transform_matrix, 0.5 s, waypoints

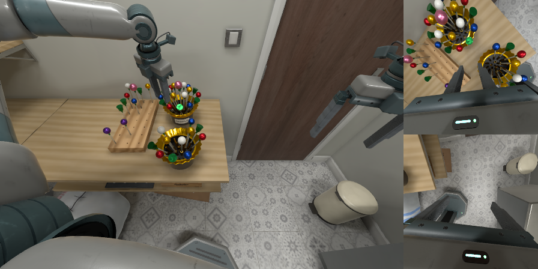R 504 -281 326, 0 0 -100, 0 -100 0, 128. L 590 324 292, 18 7 -98, -35 -93 -13, 43. Base. Camera 131 22 644, 64 19 -75, 28 -96 0
right matrix: 1.000 0.000 0.003 0.504 0.000 -1.000 0.003 -0.281 0.003 -0.003 -1.000 0.326; gripper: 0.128
left matrix: 0.921 -0.346 0.179 0.590 -0.362 -0.930 0.068 0.324 0.143 -0.127 -0.982 0.292; gripper: 0.043
base: 0.000 0.000 0.000

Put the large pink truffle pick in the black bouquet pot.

right matrix: 1.000 0.000 0.004 0.504 0.000 -1.000 0.003 -0.281 0.004 -0.003 -1.000 0.326
left matrix: 0.951 -0.180 0.251 0.662 -0.194 -0.980 0.033 0.449 0.240 -0.080 -0.967 0.278; gripper: 0.046
